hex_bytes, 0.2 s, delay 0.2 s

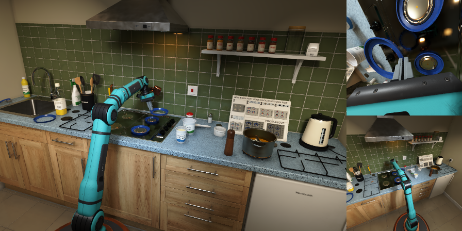R -157 581 1658, 32 94 -14, -86 35 37, 3. Base. Camera 720, 1 36 93, 100 -3 0

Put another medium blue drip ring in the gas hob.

756ADB77E80C7F47C5FFF800800800
